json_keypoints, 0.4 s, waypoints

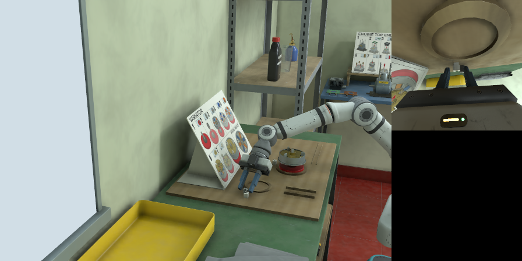R 585 561 36, 3 75 -66, -100 4 0, 33. Base. Camera -25 1949 799, 48 -81 -34, -86 -51 0
{"arm": {"points": [581.9, 471.0, 114.6, 611.6, 560.2, 35.5, 558.9, 562.2, 35.6]}, "base": [0.0, 0.0, 0.000]}

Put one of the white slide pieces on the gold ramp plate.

{"arm": {"points": [582.0, 470.9, 115.3, 601.3, 560.4, 36.0, 569.6, 561.7, 36.1]}}
